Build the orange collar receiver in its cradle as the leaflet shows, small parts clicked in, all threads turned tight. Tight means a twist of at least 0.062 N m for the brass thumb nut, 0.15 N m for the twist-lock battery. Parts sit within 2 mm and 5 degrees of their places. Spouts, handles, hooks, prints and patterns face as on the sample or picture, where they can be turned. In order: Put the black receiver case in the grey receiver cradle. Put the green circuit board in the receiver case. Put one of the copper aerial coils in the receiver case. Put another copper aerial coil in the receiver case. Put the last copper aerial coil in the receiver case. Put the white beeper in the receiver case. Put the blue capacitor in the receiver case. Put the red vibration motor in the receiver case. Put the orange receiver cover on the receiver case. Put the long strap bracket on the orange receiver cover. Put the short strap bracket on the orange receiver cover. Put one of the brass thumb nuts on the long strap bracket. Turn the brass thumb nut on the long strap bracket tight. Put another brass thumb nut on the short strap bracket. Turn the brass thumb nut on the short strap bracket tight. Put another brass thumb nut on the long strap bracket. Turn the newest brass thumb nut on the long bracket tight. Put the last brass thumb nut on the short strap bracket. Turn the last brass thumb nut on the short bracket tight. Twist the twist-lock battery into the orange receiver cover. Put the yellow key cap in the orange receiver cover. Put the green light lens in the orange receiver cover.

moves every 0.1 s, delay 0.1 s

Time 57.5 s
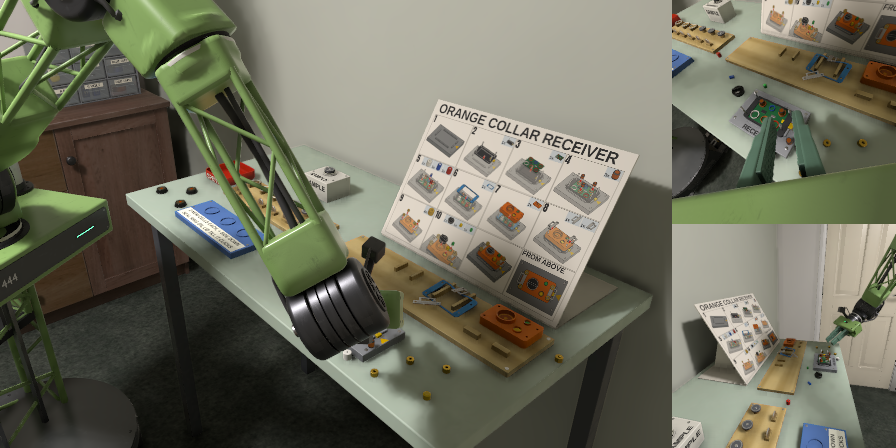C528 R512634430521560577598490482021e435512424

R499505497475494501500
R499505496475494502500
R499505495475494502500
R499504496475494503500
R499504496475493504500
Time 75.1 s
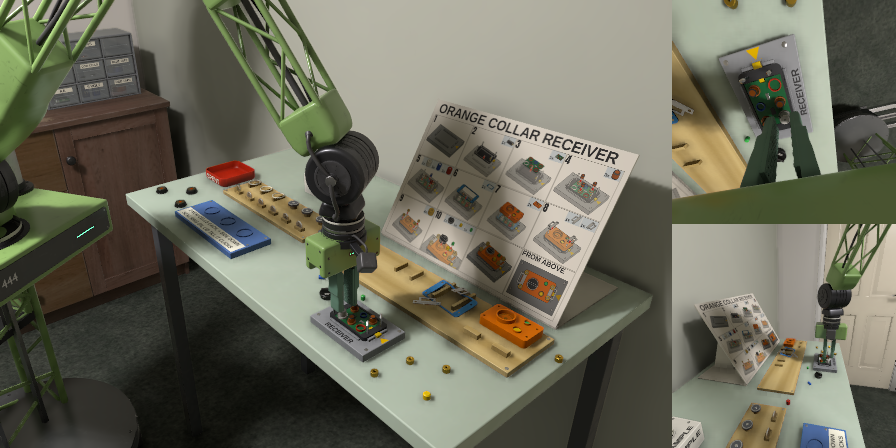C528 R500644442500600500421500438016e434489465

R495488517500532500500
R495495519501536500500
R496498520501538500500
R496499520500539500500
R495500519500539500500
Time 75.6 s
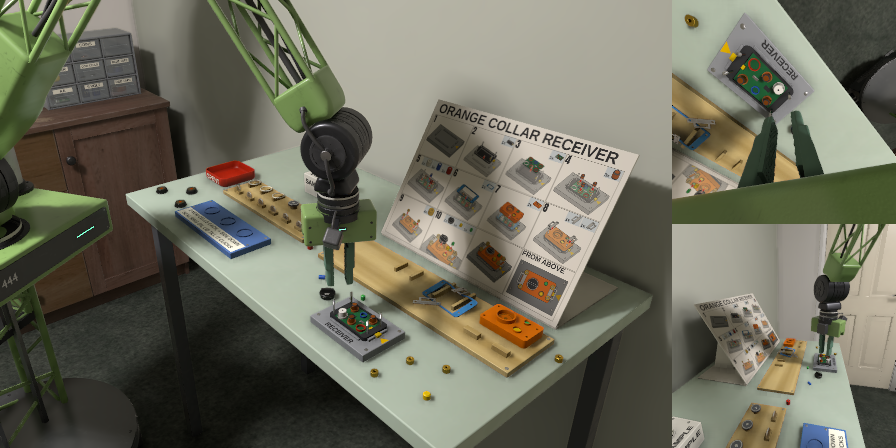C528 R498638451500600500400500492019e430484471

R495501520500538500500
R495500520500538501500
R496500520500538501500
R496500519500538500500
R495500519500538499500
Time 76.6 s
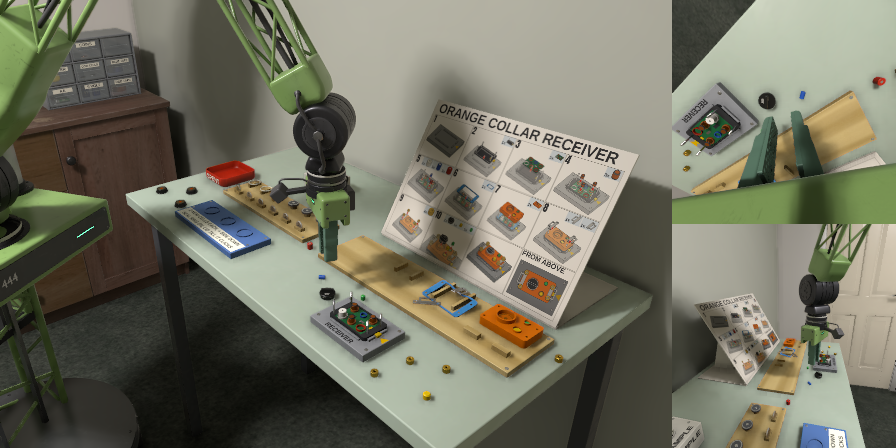C528 R494638472500600500479500598019e429480484

R497521513500525500500
R498523507500516500500
R499520504500508500500
R499513502
R500506500
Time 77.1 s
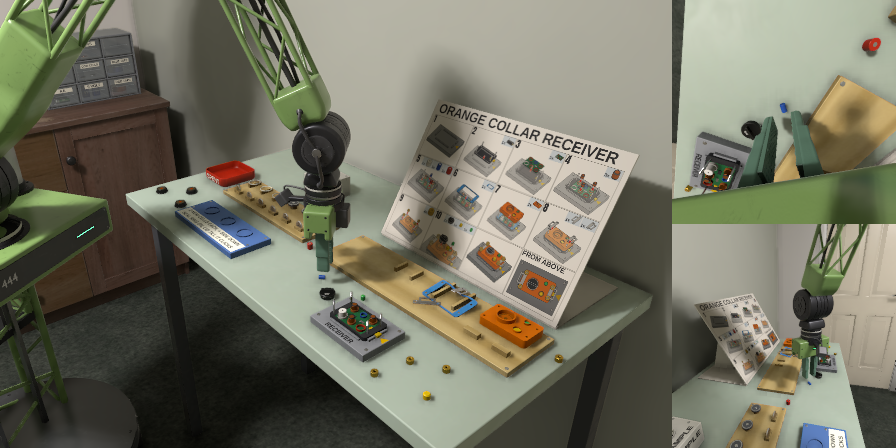C528 R492649478500600500520500598019e435485487

hold
hold
R500500500
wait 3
R502505500
R503509500
R502510500
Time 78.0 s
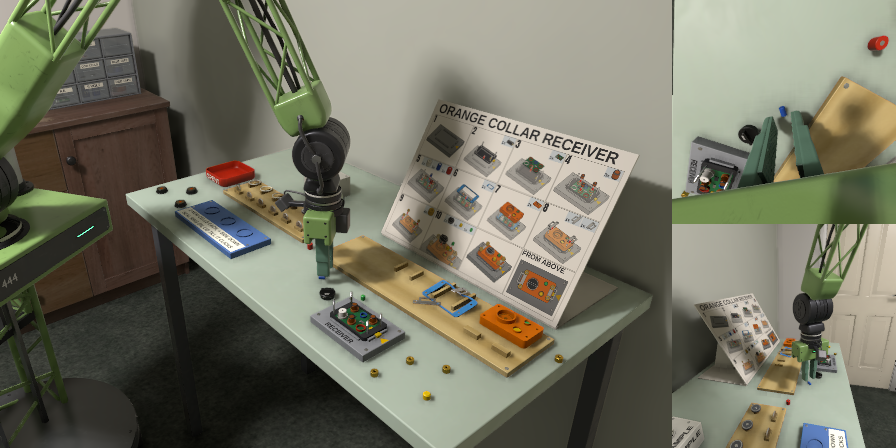C528 R492651478500600500520500598019e437487487

R501508500
R500506500
R500504500500500500490
R500502500
hold
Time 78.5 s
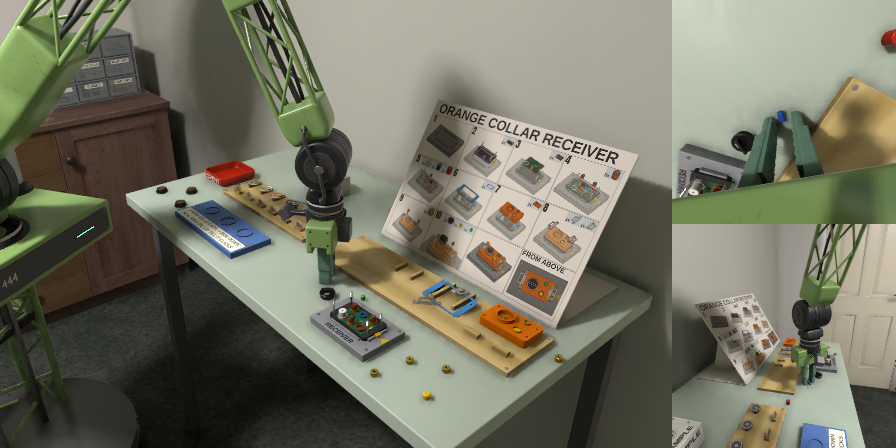C528 R493655478500600500520500598019e440489486

hold
R500500500500500500491
hold
hold
hold
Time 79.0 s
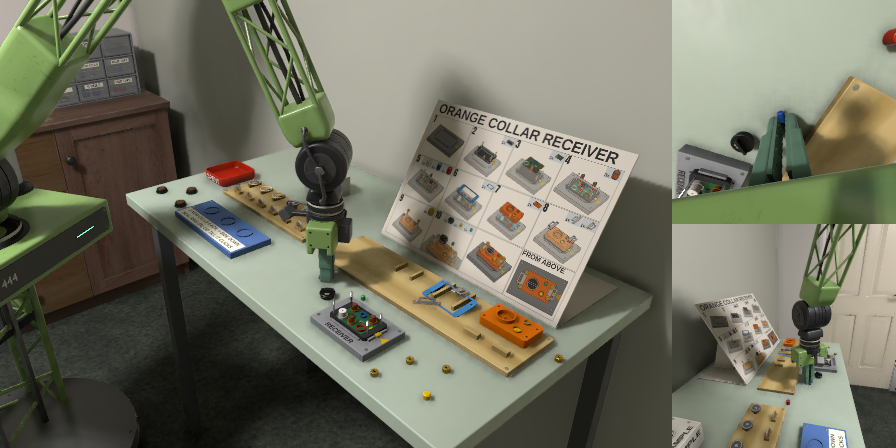C528 R493655478500600500520500598006e440490486

hold
hold
R500496500
R500490500
R500478499501499500500
R501469498502498499500
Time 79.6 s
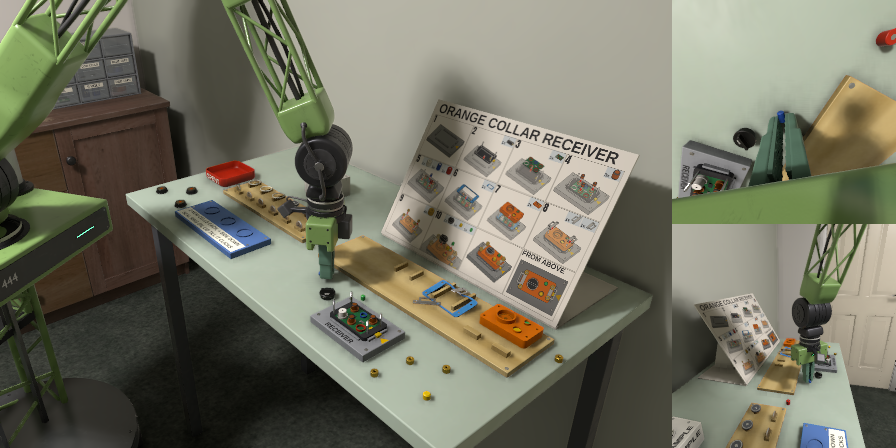C528 R493652478500600500519500598006e439488486

R503468493505495497500
R505474489508491495500
R507481486510488494500
R507488486510488493500
R508496486510489493500
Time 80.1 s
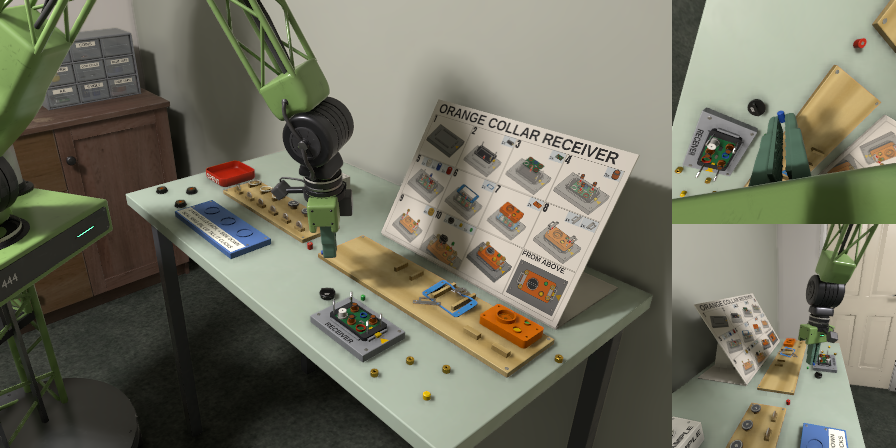C528 R495638473507599513504487599006e428480481

R507499486510489493500
R507499485510488491500
R507498484510487490500
R508498483511487489500
R509498482511486488500
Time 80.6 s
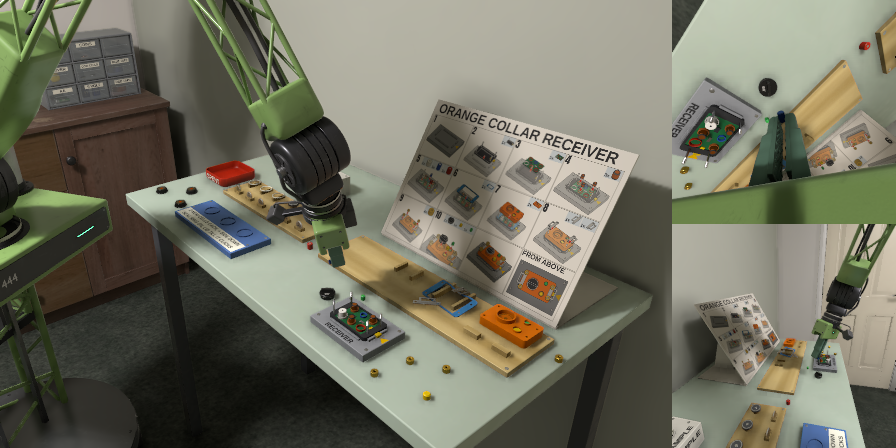C528 R499637465517593533480470593006e427482468

R509498480512485486500
R510497479512485484500
R510496477513485481500
R511496476513485479500
R511496474513485478500
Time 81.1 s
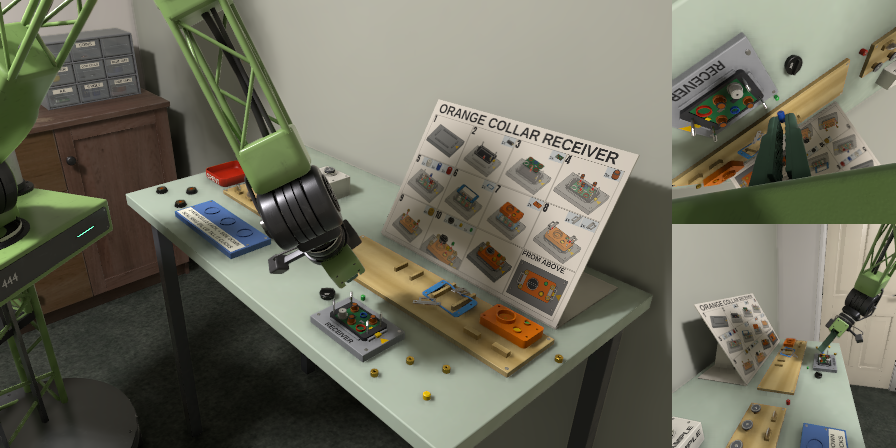C528 R504635454530576558446463575006e429490449

R511495474512486477500
R511495473512488476500
R510495473511489475500
R510495473511490474500
R509497474511492475500
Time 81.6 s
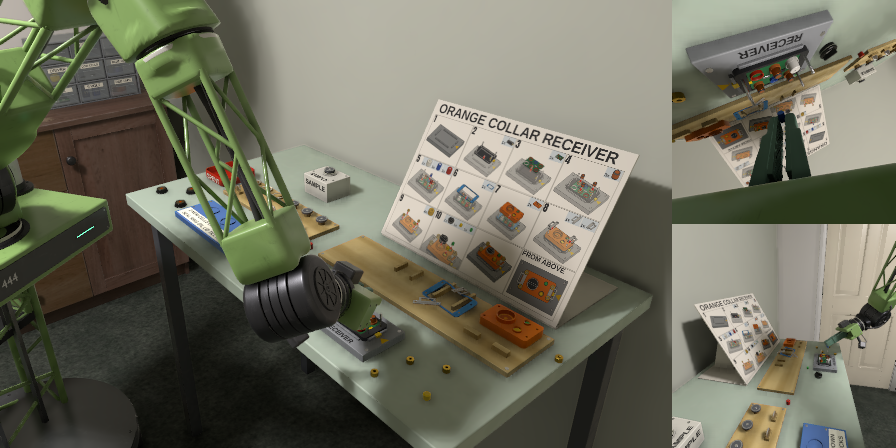C528 R510633439540545580417481553006e432506427

R508504478509495479500
R506513484506497484500
R503523493503498492500
R501528499
R499523502
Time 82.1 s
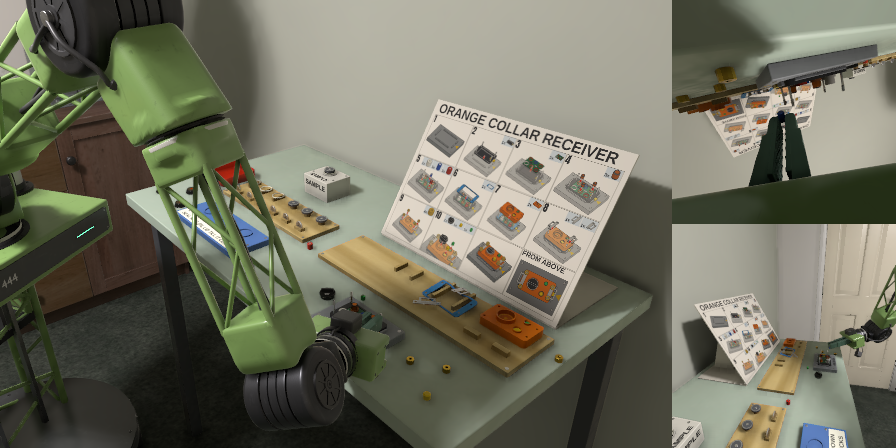C528 R513639430544524587411500545006e437524413

R499515501
R500509500
R500505500
hold
hold
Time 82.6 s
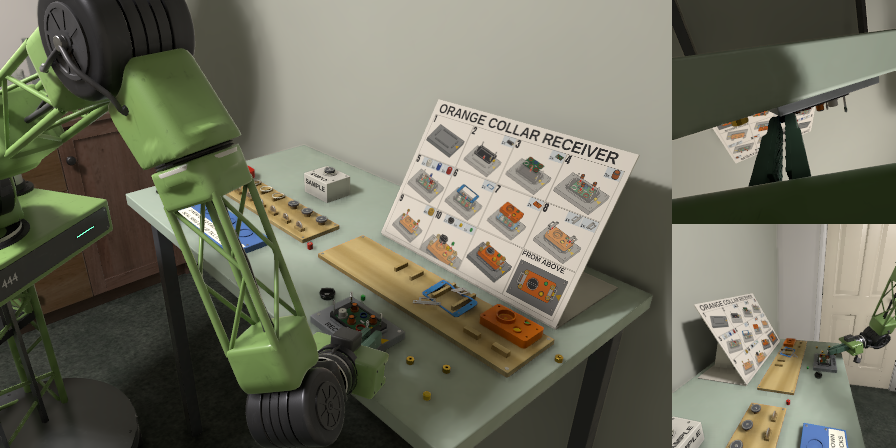C528 R513645430544524587411500545006e440530411

R500500499500500500510
R499500499500500500509
hold
hold
hold
R500492500
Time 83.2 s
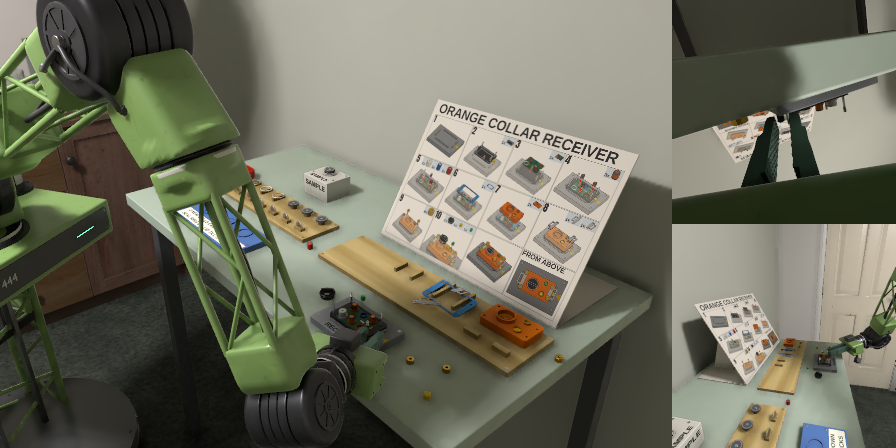C528 R513645430544524587411500545015e440530411

R500483500
R500473500
R501470500499500500500
R500478500492499500500
R500491500484498501504
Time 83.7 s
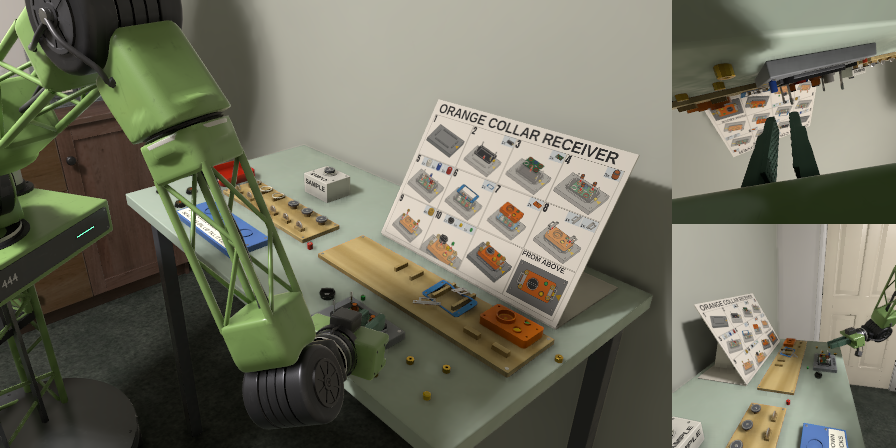C528 R513635430544525587411500545015e436522414

R500500500478496501500
R499504500475495501500
R499507499474494502500
R499506498474494503500
R499506497475493503500
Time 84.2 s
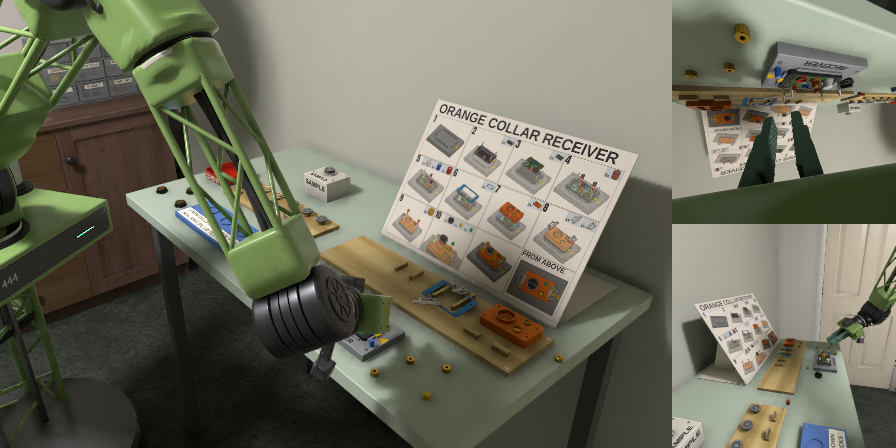C528 R512635430537557574408514535019e432507425

R498505497475492504500
R499505496475491505500
R499504496475491505500
R498504496475490506500
R497504496476490507500
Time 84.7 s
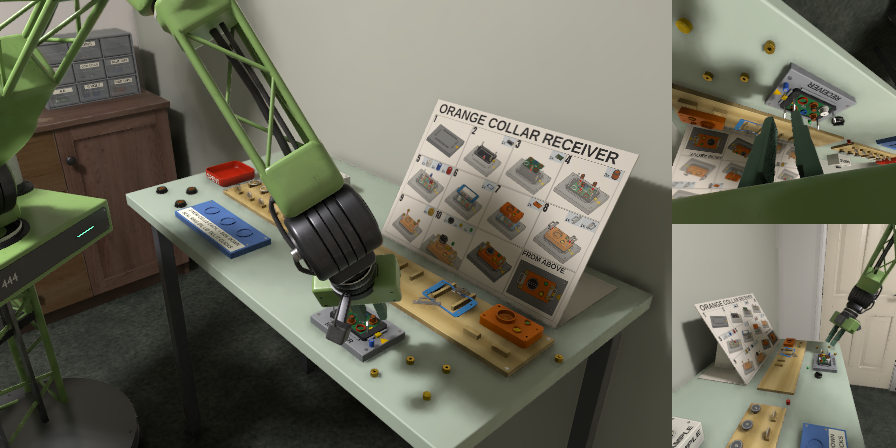C528 R512637428522587545403518513019e431497439

R498504496477490508500
R498505496478490508500
R498509496480491508500
R497514496484492508500
R499516498490495505500
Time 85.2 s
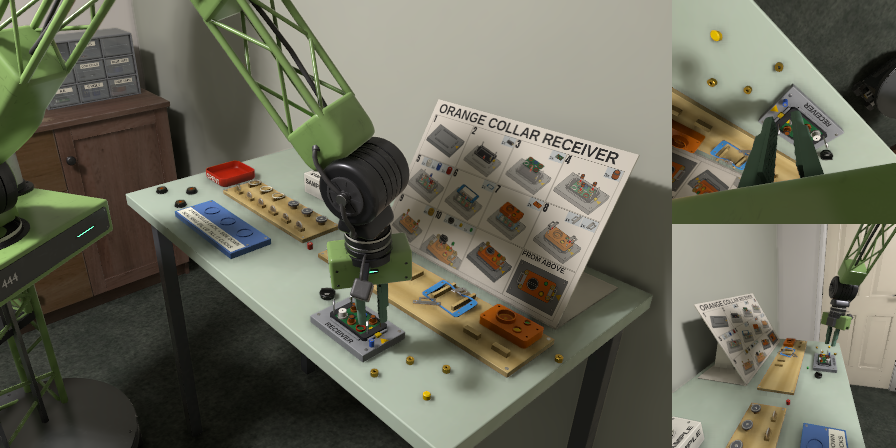C528 R511640426505600509401506489019e434494453

R499513500
R499508500
R500505499
hold
hold
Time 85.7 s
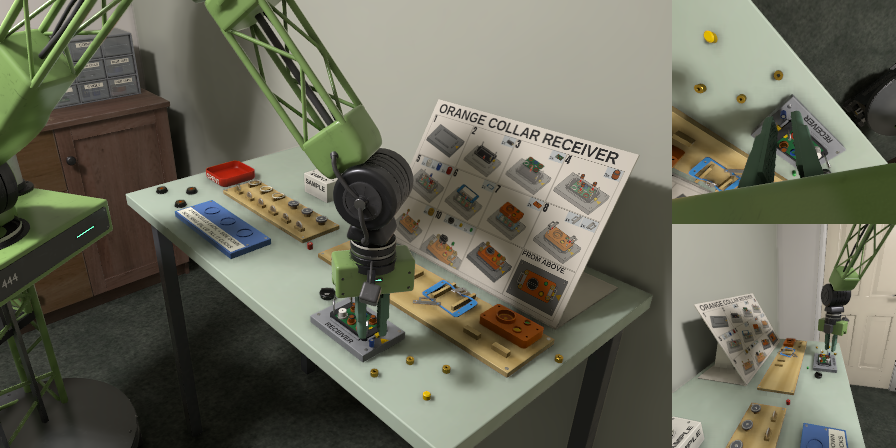C528 R510646425500600500401500485019e438497455

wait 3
R500505500
R500509500
R500510500
R500508500
R500506500
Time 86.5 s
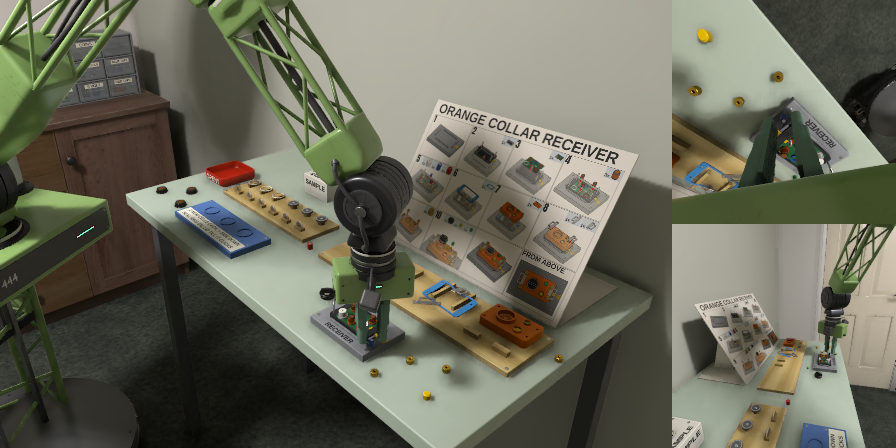C528 R510648425500600500401500485019e440498455

R501504500500500500490
R500502500
hold
R500501500
R500500500500500500491
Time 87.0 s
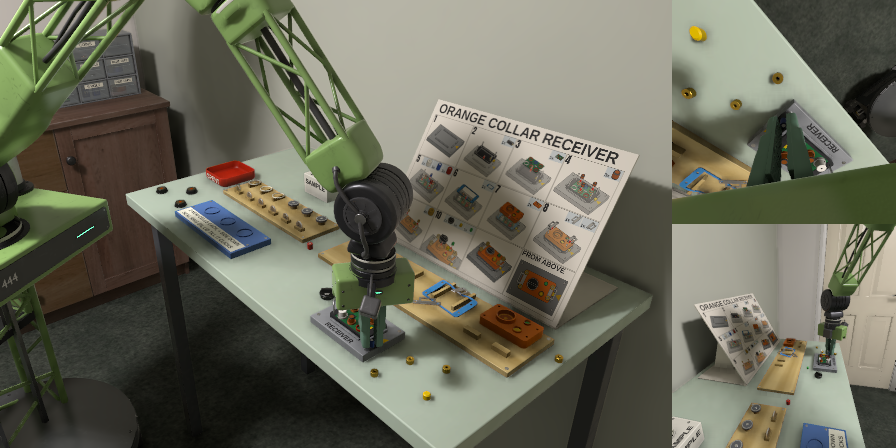C528 R510651425500600500401500485009e441500454

hold
hold
hold
hold
hold
R501495500
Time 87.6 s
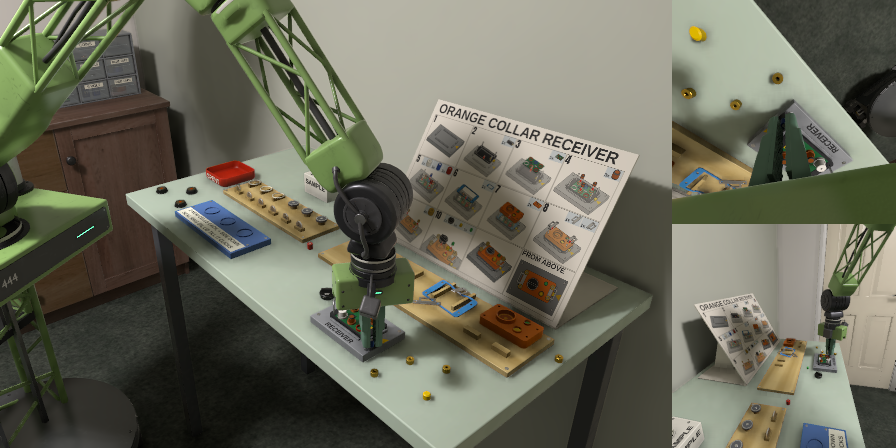C528 R510651425500600500401500485006e441500454

R500489500
R500480500
R500475502500499500500
R499477509500493500500
R497482517500485500500
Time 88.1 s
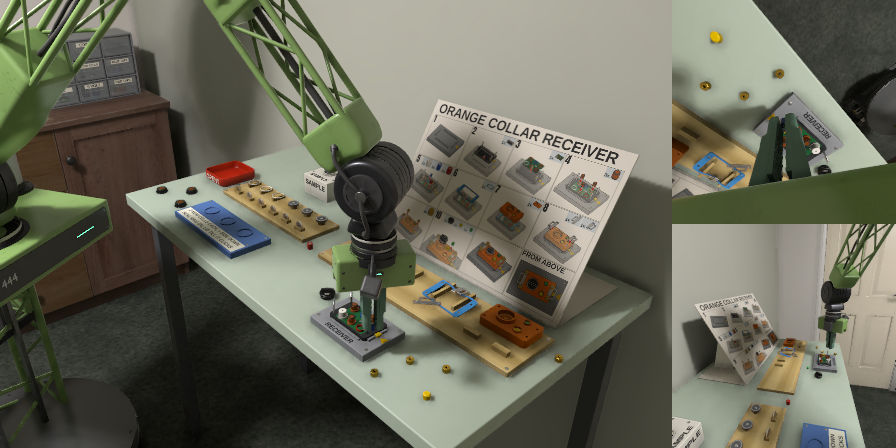C528 R511642426500600500401500483006e437495456

R496491527500476501500
R495498534500470501500
R496507532500473500500
R497513523500480500500
R498516511501489500500
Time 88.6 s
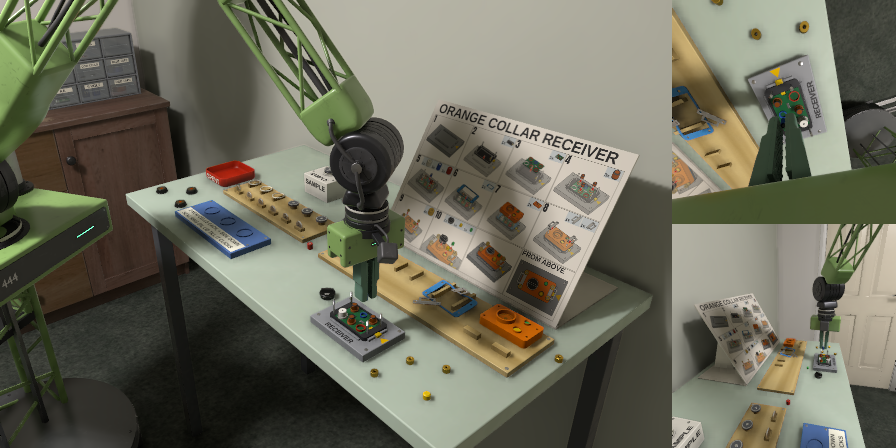C528 R509640441500600500418500442006e435490465

R499515504
R500511500
R501507500
R500504500
R500503500
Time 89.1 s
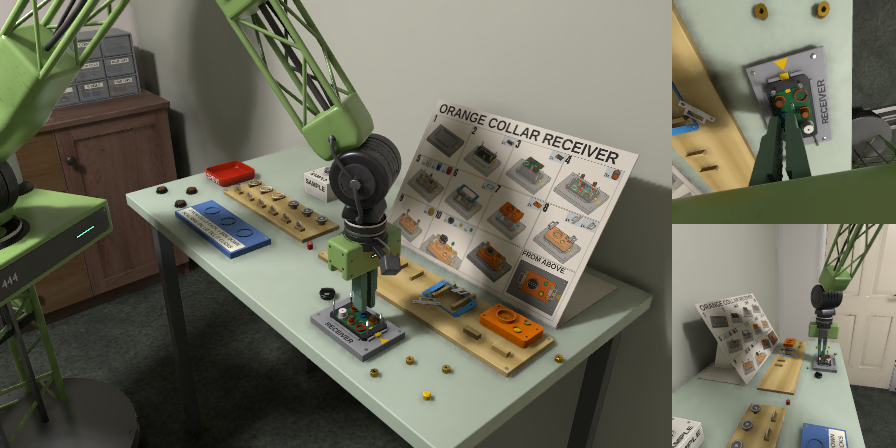C528 R508646442500600500422500437006e439493465

hold
hold
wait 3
R499504500
R499508500
R499509500
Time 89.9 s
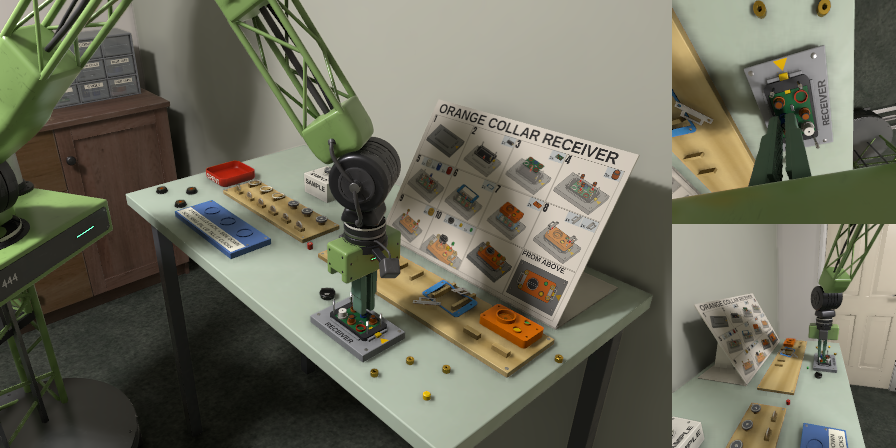C528 R508648442500600500422500437006e439494465

R500508500
hold
R500505500
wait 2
R500502500
R500499500
R500498500
hold
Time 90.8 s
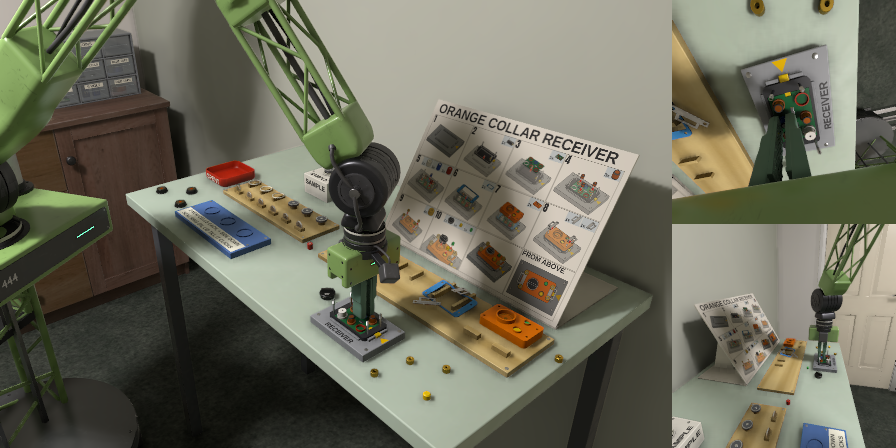C528 R508649442500600500422500437006e440495465

hold
hold
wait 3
R500501500
R500502500500500500510
R500501500500500500506
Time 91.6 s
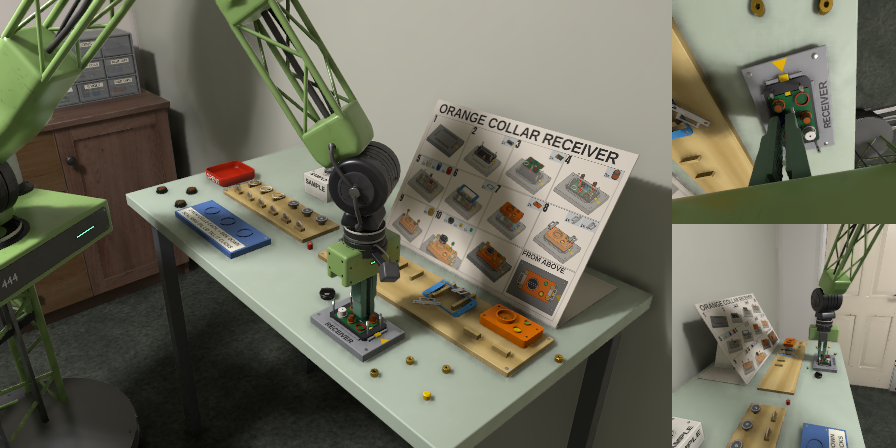C528 R508649442500600500422500437006e440495465

R500499500
hold
hold
hold
R500497500
R500493500
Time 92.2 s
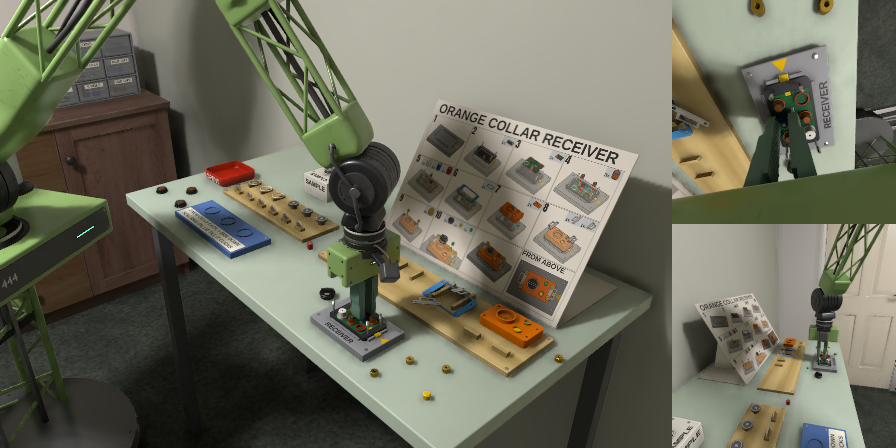C528 R508649442500600500422500437012e440495465

R500486500
R499482502
R495480512
R491481524500500500510
R486488538
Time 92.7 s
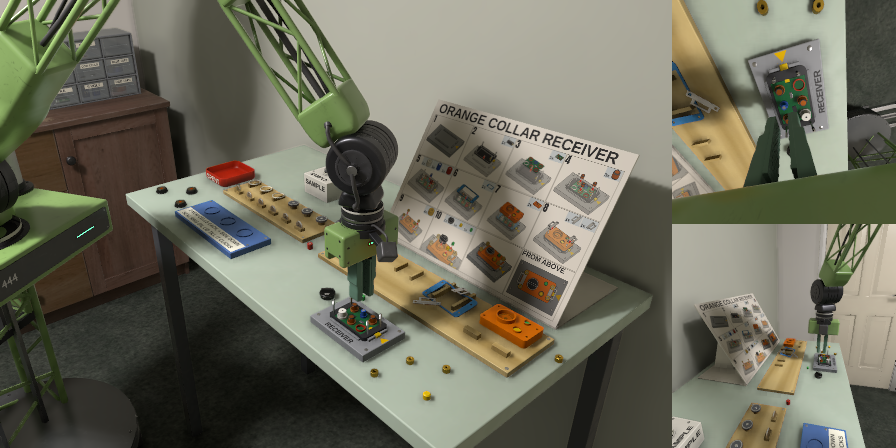C528 R507640446500600500422500437012e436490467

R482495547
R480499553
R480500553
R479500553
R479500552
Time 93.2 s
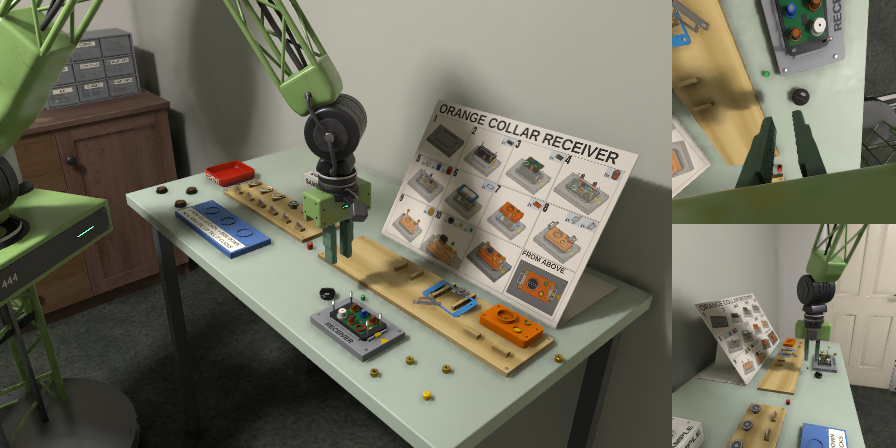C528 R497638472500600500422500437022e431482482

R480499552
R480501552
R481505551
R482509546
R488516532
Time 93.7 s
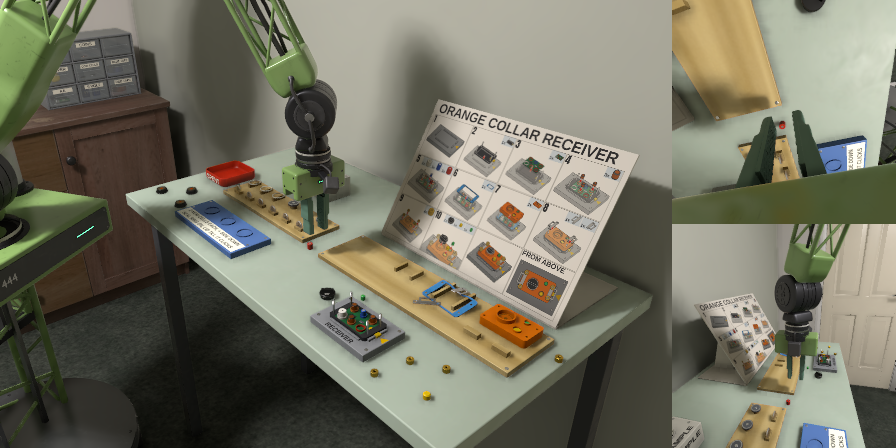C528 R487640500500600500422500437022e427477500

R493521519
R497520508
R498514503
R500508500
hold
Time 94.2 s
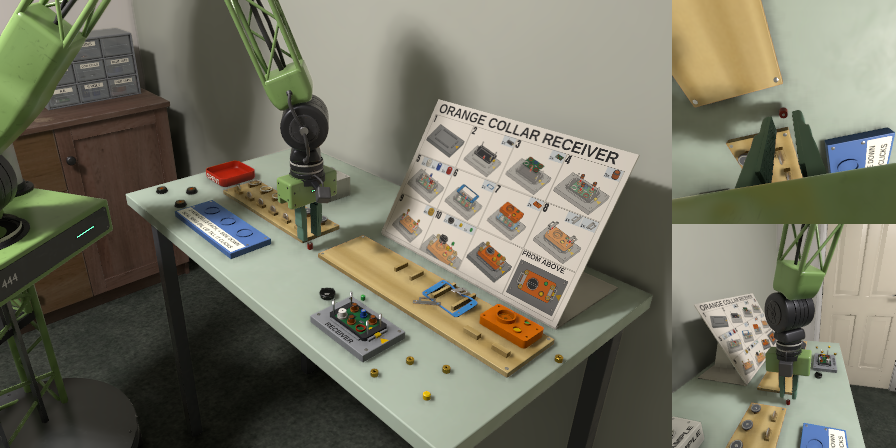C528 R484648507500600500422500437022e432481506

hold
hold
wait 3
R500505500
R500510500
R500512500
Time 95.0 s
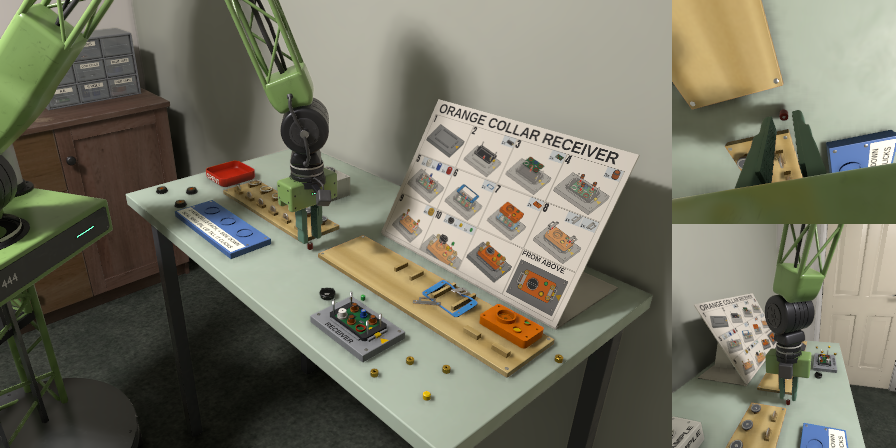C528 R484650507500600500422500437022e433482506

R500510500
R500506500
R500503500
hold
R500501500499500500477
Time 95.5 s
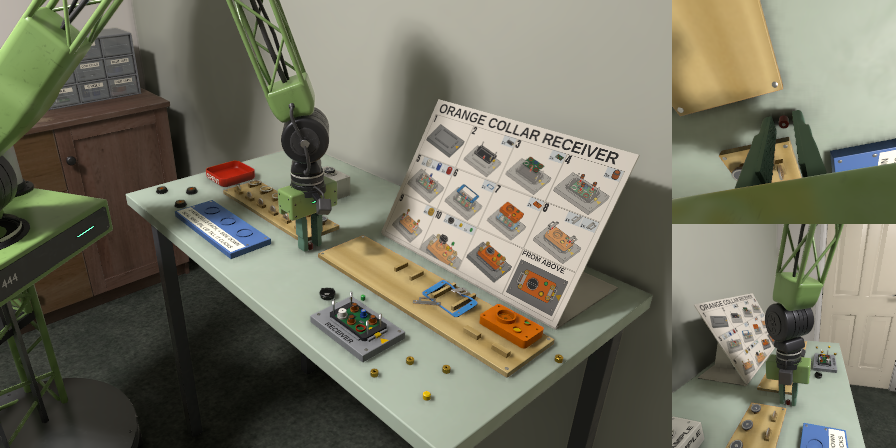C528 R484654507500600500422500437022e436485506

hold
R500500500500500500500
hold
hold
hold
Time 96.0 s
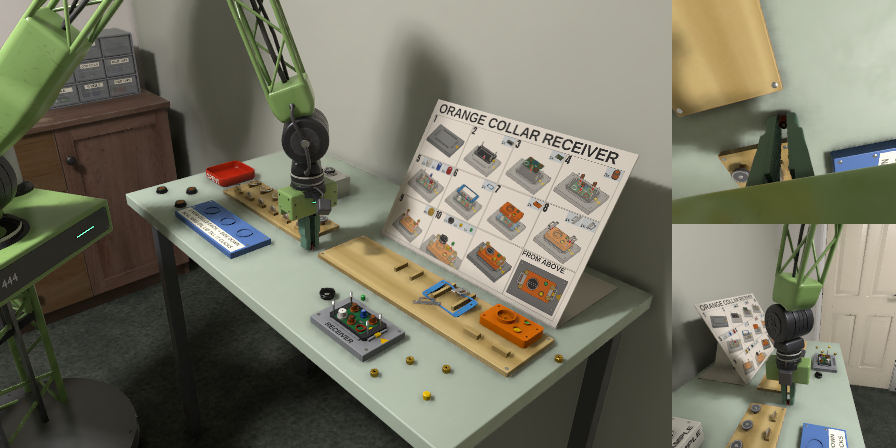C528 R484654507500600500422500437009e437485506

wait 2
R500496500
R500490500
R501477498
R503467493
R506467479
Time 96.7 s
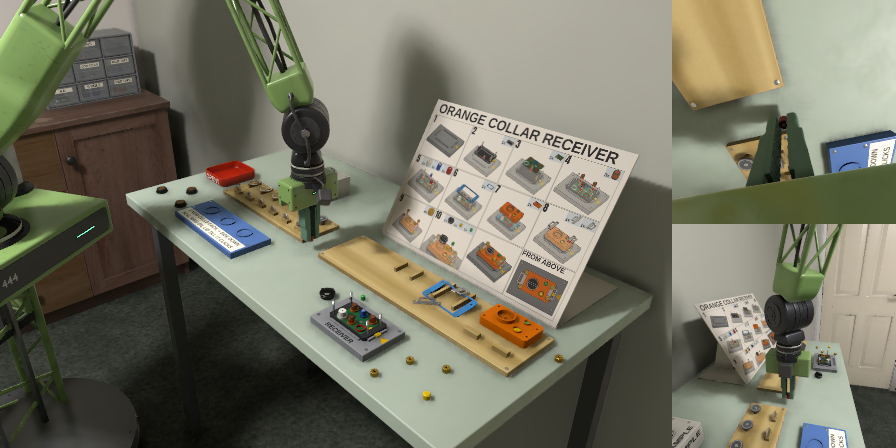C528 R484647506500600500422500437009e433482506

R511475464
R515487453
R516496449
R517501448
R517500447
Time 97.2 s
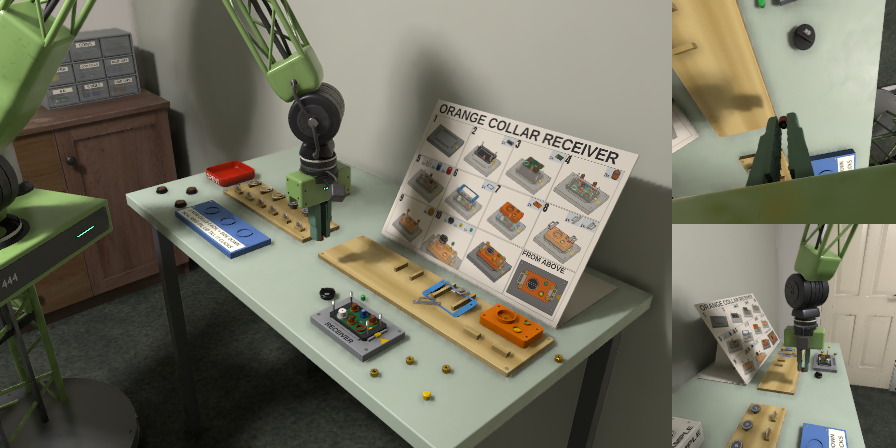C528 R491638485500600500422500437009e427478494

R517500447
R517501447
R517500448
R517499448
R517501448
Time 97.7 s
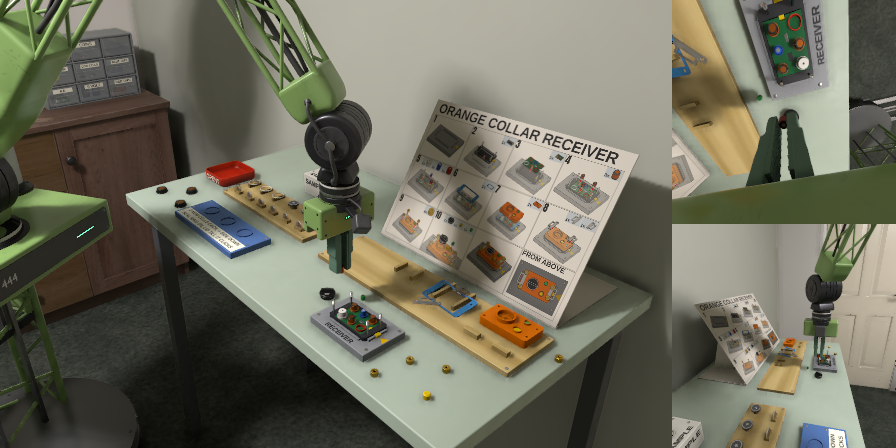C528 R500638456500600500422500437009e431483476

R516503449
R512507459
R509513471
R505514485
R502514495
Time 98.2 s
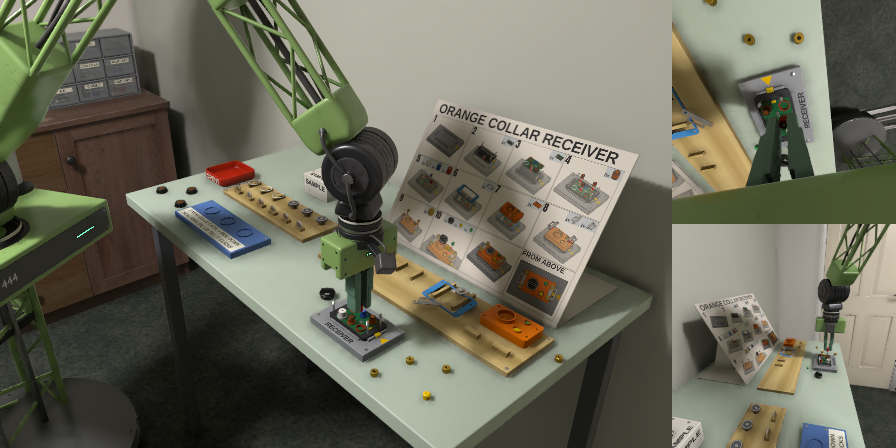C528 R506642435500600500422500437009e435491462

R500511500
R500508500
R500504500
R500502500
hold
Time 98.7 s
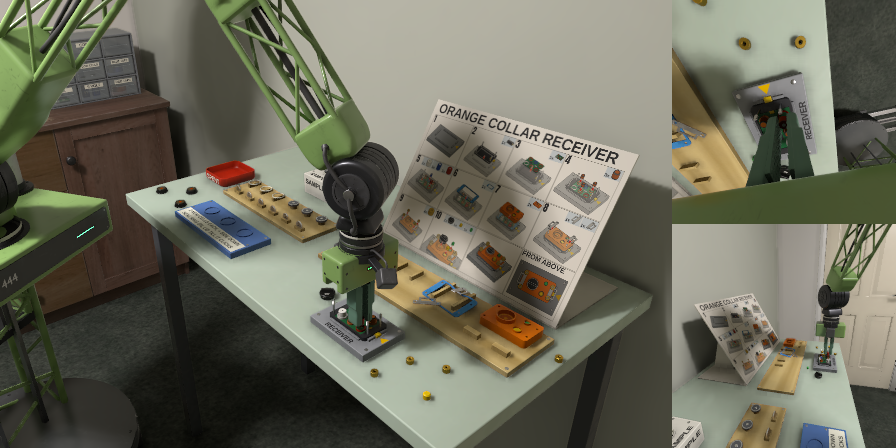C528 R507646434500600500422500437009e438494460

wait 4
R500504500
R500508500
R500510500
R500508500
R500506500
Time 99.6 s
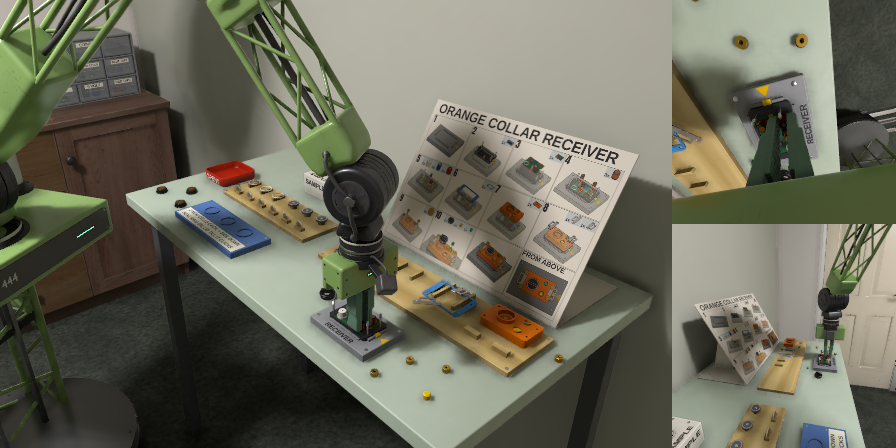C528 R507649434500600500422500437009e439495460

hold
hold
R500502500
R500499500
R500498500
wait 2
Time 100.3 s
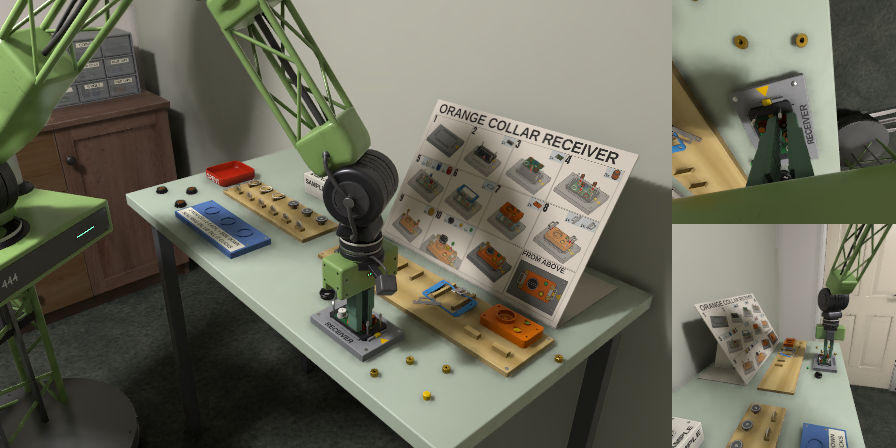C528 R506649434500600500422500438009e439495460

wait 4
R500501500
R500502500500500500510
R500501500500500500505
R500499500
hold
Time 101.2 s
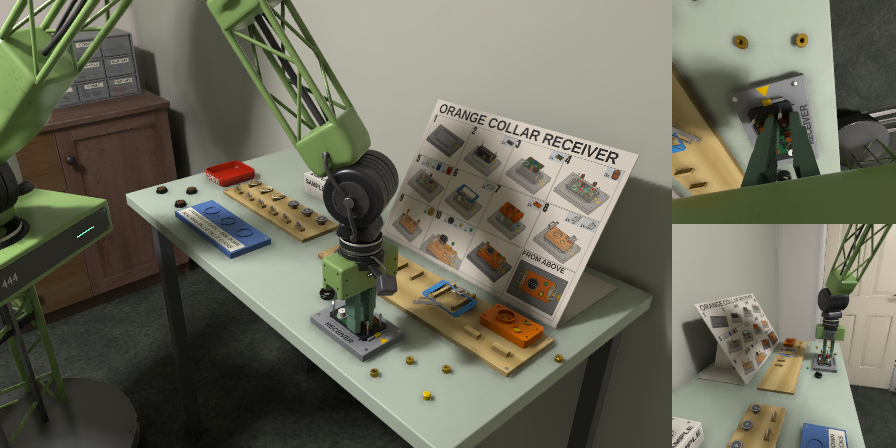C528 R507649434500600500422500438014e439495460

hold
hold
R500497500
R500493500
R500487500
R501482501
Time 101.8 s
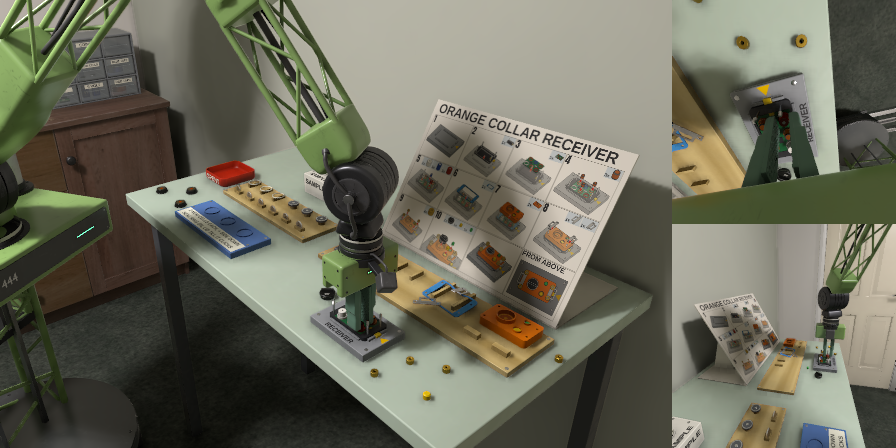C528 R507647434500600500422500437014e438494460

R508477505499499501500
R517476510498499503533
R527484517497499505500
R536494523496499505500
R540499526495499506500
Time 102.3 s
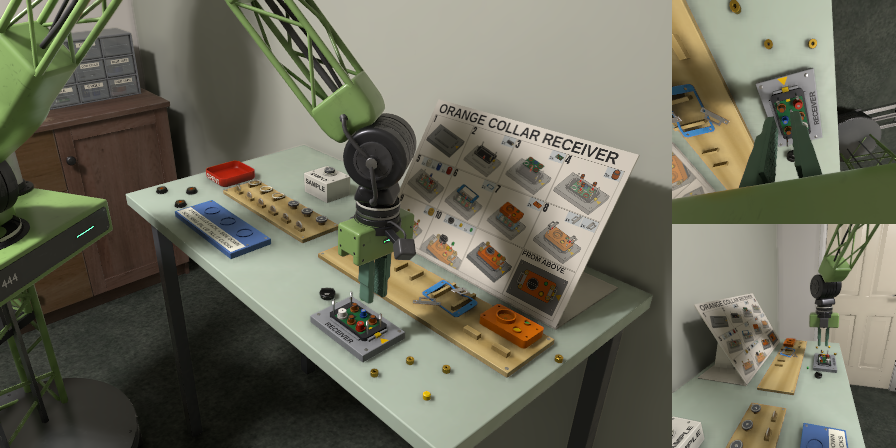C528 R513637438496600497423495437023e438492466

R540500526495499506500
R540500525495498506500
R540501525495498506500
R540500526495499506500
R540501525496499506500
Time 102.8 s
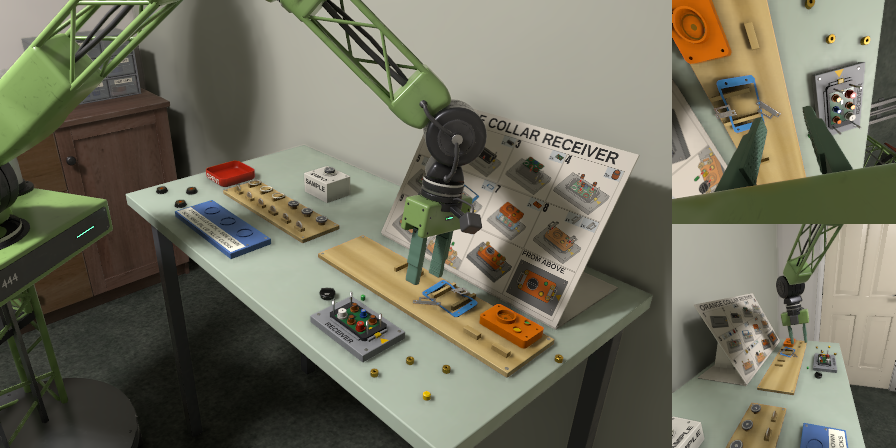C528 R535636452485598488426481436047e453506478

R537505523496499506500
R531511519496499505500
R519517511497499504500
R506520503
R499518498
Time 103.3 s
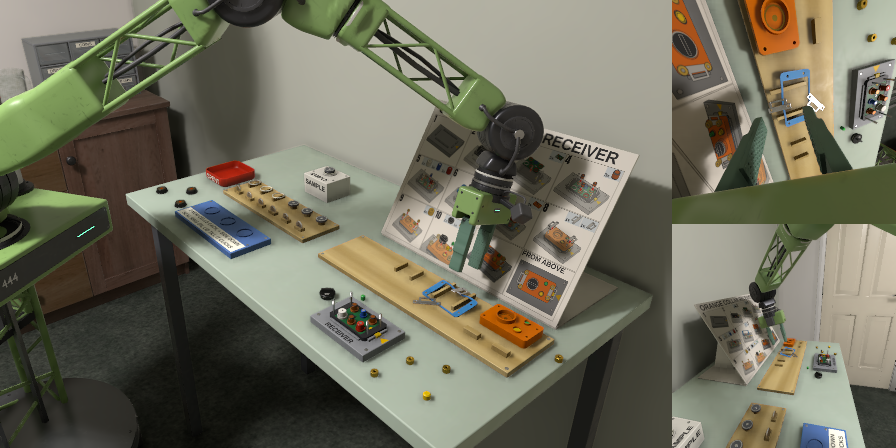C528 R552640462475595481430469436047e468524487

R498512498
R498507499
R499504500
hold
hold
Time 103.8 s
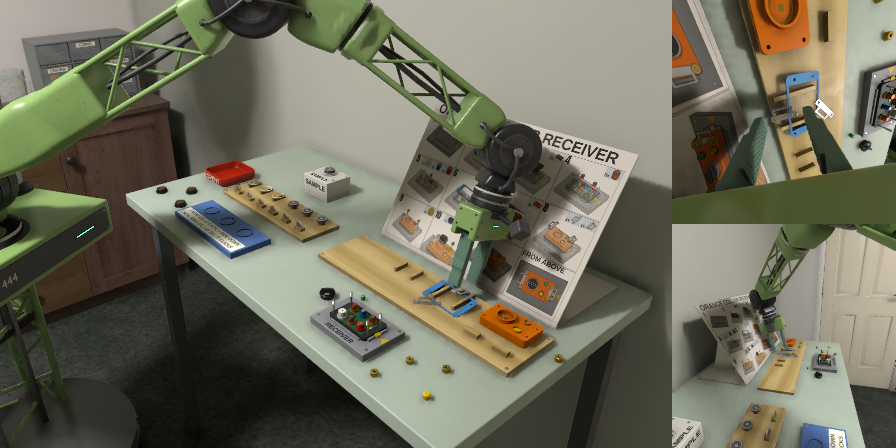C528 R552646462475595481430468436047e469527486

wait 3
R498504499
R497508498501500500500
R498510498
R498508499501499500500
R498506500
